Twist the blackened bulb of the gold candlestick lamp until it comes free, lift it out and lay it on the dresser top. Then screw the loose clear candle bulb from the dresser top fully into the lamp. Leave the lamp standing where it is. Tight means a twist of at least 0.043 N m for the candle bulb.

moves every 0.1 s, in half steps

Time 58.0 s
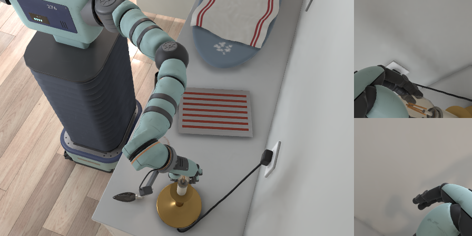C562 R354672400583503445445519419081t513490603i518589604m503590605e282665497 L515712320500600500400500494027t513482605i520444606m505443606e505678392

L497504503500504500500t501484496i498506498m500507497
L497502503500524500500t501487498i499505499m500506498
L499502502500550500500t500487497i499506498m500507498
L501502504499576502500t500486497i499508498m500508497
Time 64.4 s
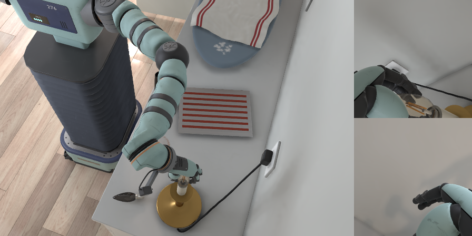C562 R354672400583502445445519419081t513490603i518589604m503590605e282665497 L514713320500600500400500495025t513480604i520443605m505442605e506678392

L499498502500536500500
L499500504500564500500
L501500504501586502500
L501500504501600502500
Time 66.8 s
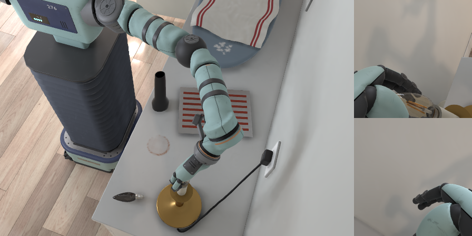C562 R354672400583503445445519419081t513490603i518589604m503590605e282665497 L515713321500600500573500568030t514482604i520439605m506439605e519684404

L499496502500474500500t499506500i500494500m500495500
L499496502500450500500t499505500m500495500
L499496504499424498500
L497496505500406500500
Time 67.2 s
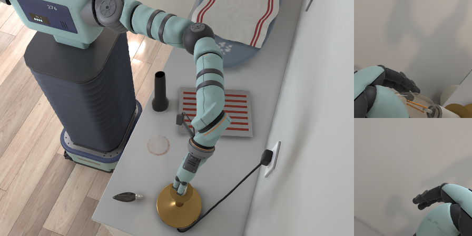C562 R354672400583503445445519419081t513490603i518589604m503590605e282665497 L515713321501600501535499594040t513487604i520434605m506434605e524681412

L497494505500400500500
L497496503500396500500
L498498501498394501500
L500496500498396499500
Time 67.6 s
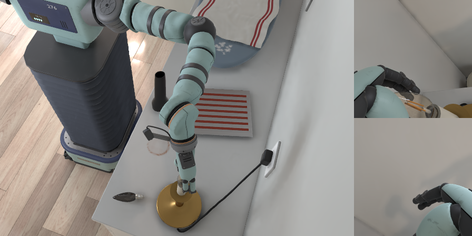C562 R354672400583502445445519419081t513490603i518589604m503590605e282665497 L514713321499600501458499591041t513487604i520434605m506434605e525678414

L500494500499396498500
L499496502502394499500e455504436
L499496502502394499500
L499494502501398498500
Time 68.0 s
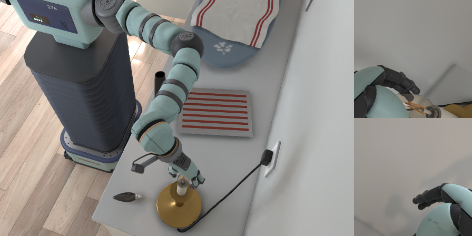C562 R354672400583503445445519419081t513490603i518589604m503590605e282665497 L514713321498600500405499532041t513487604i520434605m506434605e516679402

L499496502501416498500
L499496502501438498500
L499496504501466498500
hold
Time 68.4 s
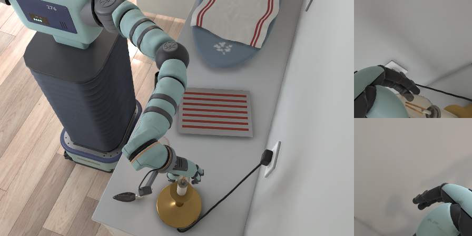C562 R354672399583502445445519419081t513490603i518589604m503590605e282665497 L514713320500600500400500494041t513487604i520434605m506434605e506678393

hold
L501496504500500500500
Lt500496500i500503500m500503500
Lt500494500i500505500m500505500
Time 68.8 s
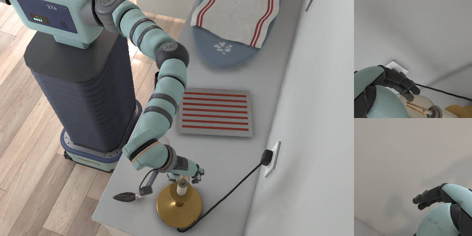C562 R354672400583502445445519419081t513490603i518589604m503590605e282665497 L515713321500600500400500494038t513486604i520435605m506436605e506678392

Li500505500m500505500
Lt500495500i500505500m500505500
Lt500496500i500505500m500505500
Lt500496500i500505500m500505500
Lt500501500i500501500m500501500
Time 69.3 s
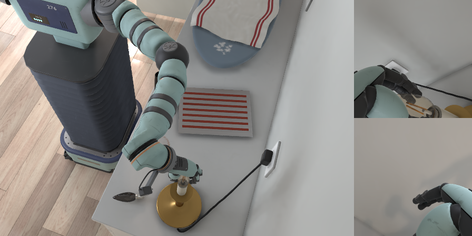C562 R354672400583502445445519419081t513490603i518589604m503590605e282665497 L515713321500600500400500494027t513481605i521442606m506441606e506678392

Lt500494499i499503499m500503499
Lt501487497i499505499m499505498
Lt501482495i499507498m499507497
Li499507498
Li499509498m500509497
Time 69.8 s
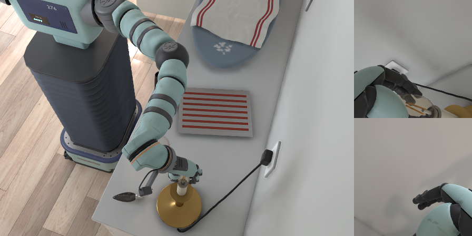C562 R354672399583502445445519419081t513490603i518589604m503590605e282665497 L514713320500600500400500494025t513479604i520442605m505442605e506678392

hold
Li499508498
L499496504500504500500
L499498502500524500500
L499498502500550500500
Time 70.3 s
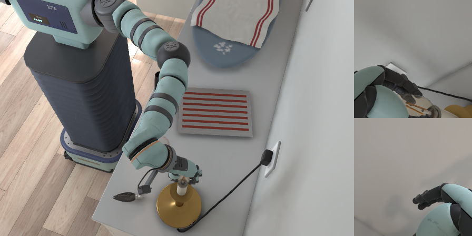C562 R354672399583502445445519419081t513490603i518589604m503590605e282665497 L514713320500600500400500502024t513480604i520443605m505442605e507679394

L501500504501576502500
L501500504501596502500
L501500504498604501500
L501502504498606501500
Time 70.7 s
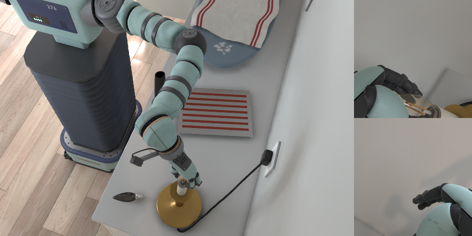C562 R354672400583502445445519419081t513490603i518589604m503590605e282665497 L514713321500600500424500565024t514480604i521443605m505442605e520679406

L499502504501606502500
L501502502501606502500
L501504502501606502500
L501504504501606502500
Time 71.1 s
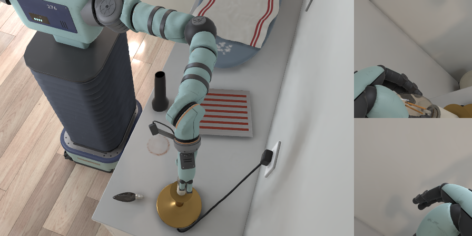C562 R354672400583502445445519419081t513490603i518589604m503590605e282665497 L514714321501600501495499600024t514479604i521443605m505442605e525678415

L502502501501606502500e490514480
L502502501499602502500
L501502502499586502500
L501502502501564502500t499485496
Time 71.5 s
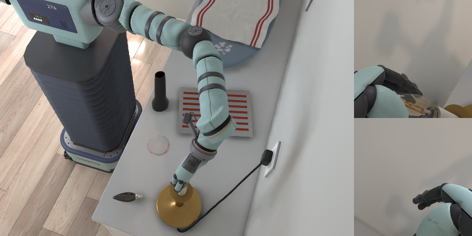C562 R354672400583502445445519419081t513490603i518589604m503590605e282665497 L514714321500600499564500577024t514479604i521443605m505442605e522683408

L501502502501534502500
L501502502500510500500
L501502502502502499500
hold
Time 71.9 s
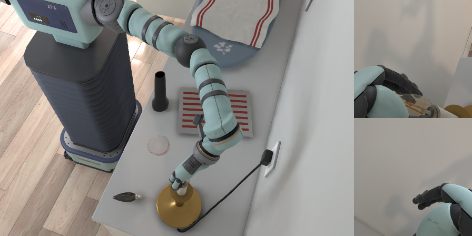C562 R354672400583502445445519419081t513490603i518589604m503590605e282665497 L514714321500600499575500566024t513479604i521443605m505442605e519684403

hold
L501498502t499488497i499506498m500506498
L501494502t500496500i500502500m500502500
Lt500501500i500499500m500499500
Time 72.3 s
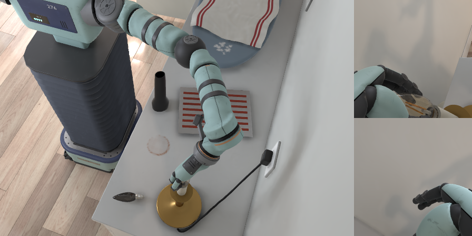C562 R354672400583502445445519419081t513490603i518589604m503590605e282665497 L514714321500600500575500566025t513480604i521443605m505442605e518684403

L501496502t500501500i500499500m500499500
Lt500501500i500498500m500498500
L499496502500496500500t500502500i500498500m500498500
L499496502500474500500t499506500i499494500m500494500
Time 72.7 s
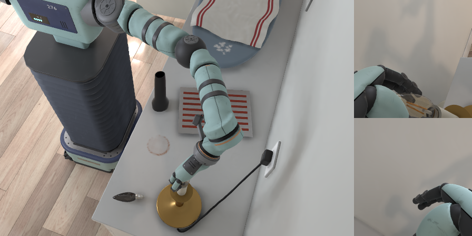C562 R354672400583503445445519419081t513490603i518589604m503590605e282665497 L514713320500600500572500569031t514483604i521440605m505439605e519684403

L501496502500450500500t499507500i499494500
L499496504500424500500t499504500
L497496505500404500500
L497496505500398500500
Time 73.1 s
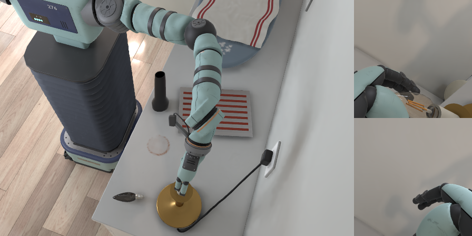C562 R354672400583502445445519419081t513490603i518589604m503590605e282665497 L515714321500600501518499598041t513488604i520434605m505434605e525679414

L497496503500396500500
L498496501498394499500
L499496498498394499500
L500496500500394500500
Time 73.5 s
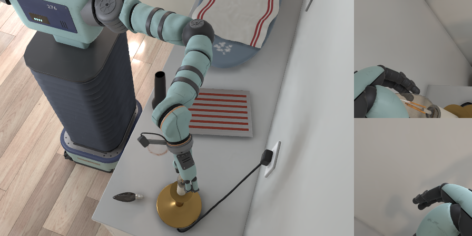C562 R354672400583503445445519419081t513490603i518589604m503590605e282665497 L514714321499600500442499581041t513488604i520434605m505434605e524678412

L501496502502394499500
L499496502501392498500e444500430
L499496502501396498500
L499494502501414498500
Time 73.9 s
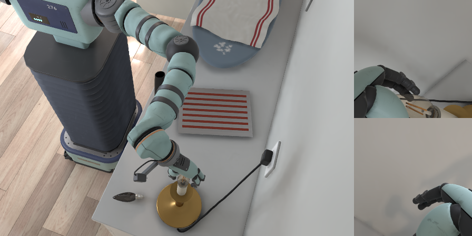C562 R354672399583503444445519419081t513490603i518589604m503590605e282665497 L515714320499600500401499516041t513488604i520434605m505434605e512679398

L497496505501438498500
L499496504501466498500
hold
L499496504500498500500
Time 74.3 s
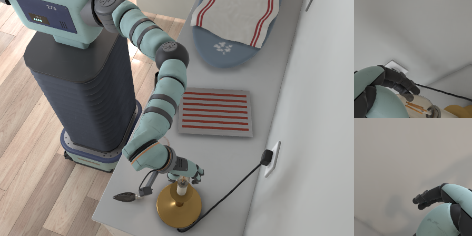C562 R354672400583502445445519419081t513490603i518589604m503590605e282665497 L514713321500600500400500494041t513488604i520434605m505434605e506678392

hold
hold
Lt500496500i500503500m500503500
Lt500494500i500505500m500505500
L499496502t500494500i500505500m500505500
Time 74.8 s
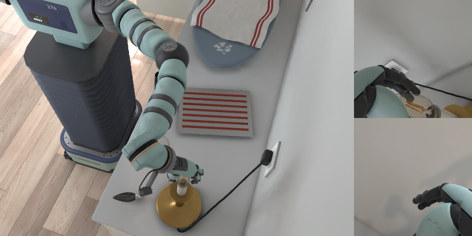C562 R354672400583502445445519419081t513490603i518589604m503590605e282665497 L514713321500600500400500494036t513485604i520437605m505436605e506678392

Lt500495500i500505500m500505500
Lt500496500i500505500m500505500
Lt500496500i500503500m500503500
Lt500497499m500502499
Lt501489498i499505499m500505498
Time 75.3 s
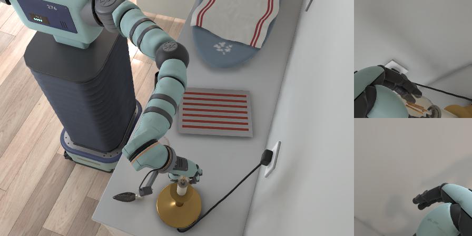C562 R354672400583502445445519419081t513490603i518589604m503590605e282665497 L514713321500600500400500494028t513481605i520441606m505440606e505678392

Lt501483495i499508498m500508497
Lt501482495i499509498m499509497
Lt501481495i499510498m499510497
hold
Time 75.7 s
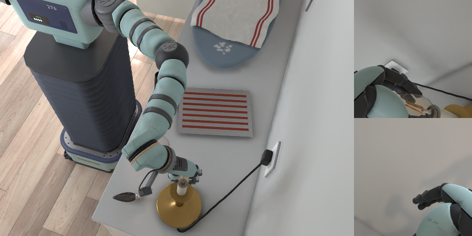C562 R354672400583502445445519419081t513490603i518589604m503590605e282665497 L514713320500600500400500494025t513479604i521442605m505441605e505678392

hold
Lm500510497
L501496502500504500500
L501498502500528500500
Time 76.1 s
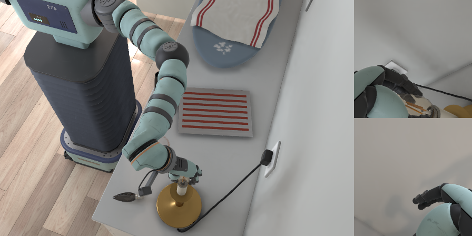C562 R354672400583502445445519419081t513490603i518589604m503590605e282665497 L514713320500600500400500498024t513479604i521443605m505441605e506678392

L499500504500556500500
L501500504501582502500
L501502504501600502500
L501502504498606501500
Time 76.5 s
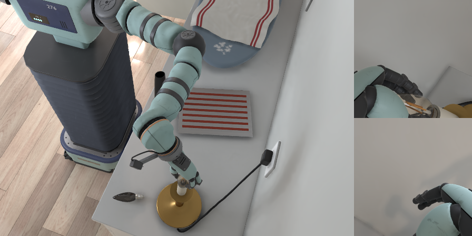C562 R354672400583502445445519419081t513490603i518589604m503590605e282665497 L514714321500600501420499559024t513479604i521443606m505441605e517679403

L501502502498608501500
L501502502501610502500
L501504502501610502500
L501504502499608502500
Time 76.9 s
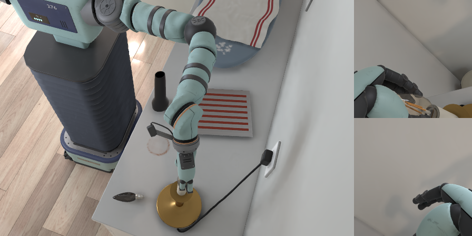C562 R354672400583502445445519419081t513490603i518589604m503590605e282665497 L514714321501600501490499600024t513479604i521443606m505441605e525678415

L502504501499604502500
L502504499498590501500
L500504500500574500500
L500504500501562502500
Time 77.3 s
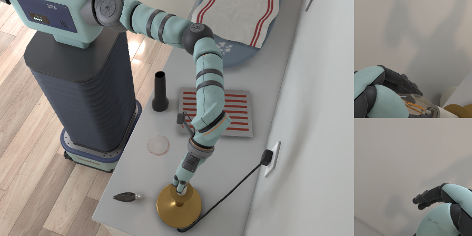C562 R354672400583502445445519419081t513490603i518589604m503590605e282665497 L514714321501600500552500586024t514479605i521443606m505442605e524682412

L500504500501556502500
L500504500500548500500e472510460
L498504501500538500500t497482494i498509497
L498502501500522500500
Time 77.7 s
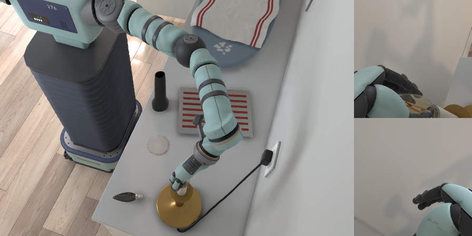C562 R354672400583502445445519419081t513490603i518589604m503590605e282666497 L514714321500600499576500565023t517479604i520443605m504443605e519684403

hold
hold
L501498502500500500500t493482495
hold
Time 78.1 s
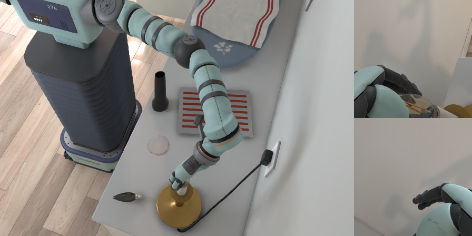C562 R354672400583502445445519419081t513490603i518589604m503590605e282665497 L514714321501600499577500564023t517479604i520443605m504443605e518684403

L500498500
Lt492482494m501508497
Lt495485496i499507499m501507498
Lt497494498i500503499m500503499
Lt501500500i500499500m499500500
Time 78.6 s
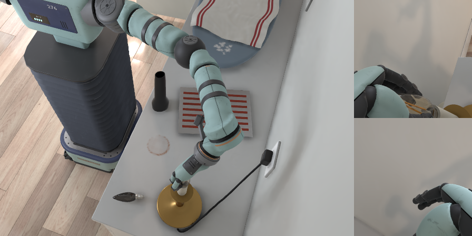C562 R354672400583502445445519419081t513490603i518589604m503590605e282665497 L514714321501600499577500564024t517479604i520443605m505443605e518684403

Lt500501500m499499500
Lt500501500i500498500m500498500
Lt499501500i500497500m500497500
Lt499504500i500495500m500495500
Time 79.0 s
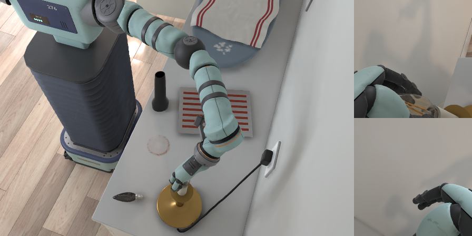C562 R354672400583503445445519419081t513490603i518589604m503590605e282665497 L514714320500600499577500564029t518482604i520441605m504441605e518685403

Lt497510500i500490500m501490500
Lt496514500i500488500m501488500
Lt496509500
hold
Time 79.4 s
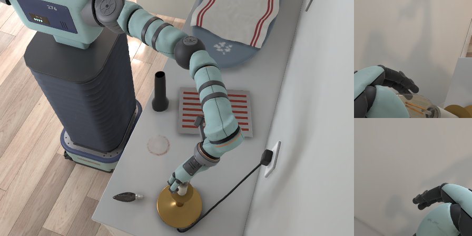C562 R354672400583503445445519419081t513490603i518589604m503590605e282666497 L514714320500600499577500564052t514494605i520429605m505429605e518685403

hold
hold
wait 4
L499490502
L499480502
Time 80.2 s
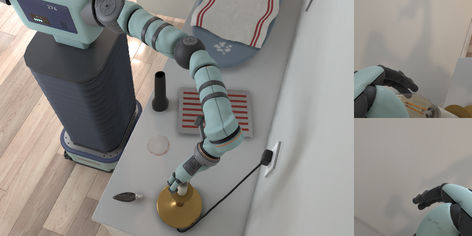C562 R354672400583503445445519419081t513490603i518589604m503590605e282666497 L514714320500600499577500564054t513494605i520427605m505427605e518684402

L499460502502502499500
L497438505
L494428510498496499500
L491430519494490500500
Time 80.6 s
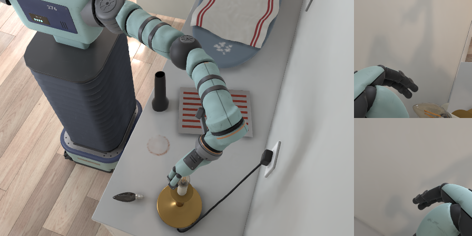C562 R354672399583503445445519419081t513490603i518589604m503590605e282666497 L514702321501600499577500564054t513494605i520427605m505427605e515680401

L489446534487482499500
L486468545482476497500
L481482553481474497500
L479486551481474497500
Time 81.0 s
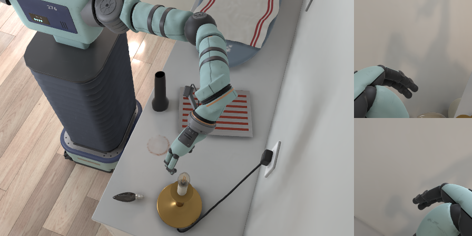C562 R354672400583502445445519419081t513490603i518589604m503590605e282666497 L511694329504599488565507576054t513494605i520427605m505427605e526675419

L478488548481474497500
L477490546481476499500
L480490541485480500500
L485490535487484499500
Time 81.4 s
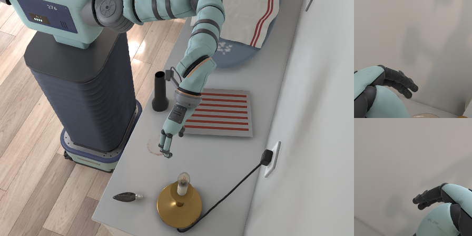C562 R354672400583502445445519419081t513490603i518589604m503590605e282665497 L507692338510596475550517585054t513494605i520427605m505427605e529667438

L490492525492488500500
L494494516496494499500
L498496507498498499500
hold
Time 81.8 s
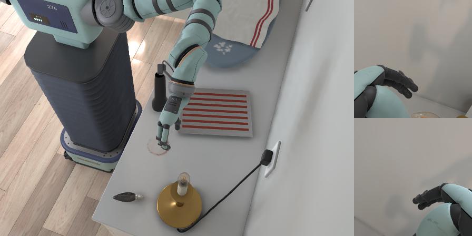C562 R354672400583502445445519419081t513490603i518589604m503590605e282665497 L506692342512595471545521587054t513494605i520427605m505427605e529664444

hold
hold
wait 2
L499496504
hold
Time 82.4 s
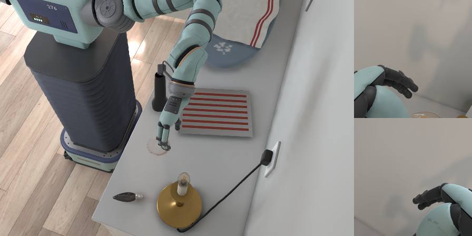C562 R354672400583502445445519419081t513490603i518589604m503590605e282665497 L506692342512595471545520587054t513494605i520427605m505427605e529664444

hold
hold
hold
hold
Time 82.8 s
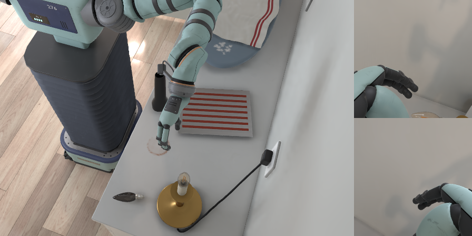C562 R354672400583502445445519419081t513490603i518589604m503590605e282665497 L506692342512595471545520587054t513494605i520427605m505427605e529664444

hold
hold
hold
hold
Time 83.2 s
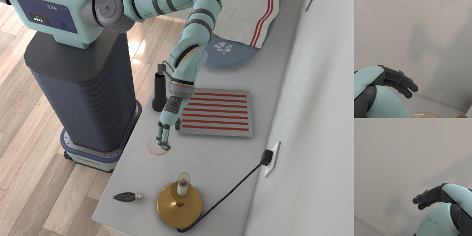C562 R354672400583502445445519419081t513490603i518589604m503590605e282665497 L506692342512595471545520587054t513494605i520427605m505427605e529664444

done
